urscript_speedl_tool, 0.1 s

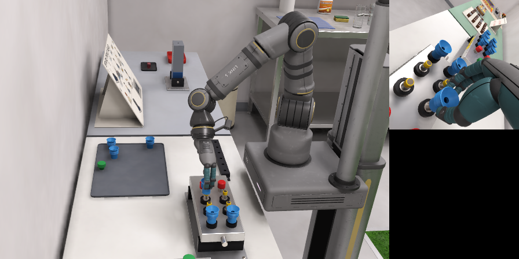R 70 669 1027, 0 100 0, 11 0 -99, 26, tips 13 19 104, 20 57 105, 5 58 105. Base. Camera 812, 2 45 89, 100 -5 0

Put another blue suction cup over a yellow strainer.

speedl(in_tool([0.000, 0.000, 0.000, 0.00, 0.00, 0.00]), a=5)
rq_move(220)
set_thumb([0.000, 0.000, 0.000])
set_index([0.000, 0.000, 0.000])
set_middle([0.000, 0.000, 0.000])
set_base([0.000, 0.000, 0.00])
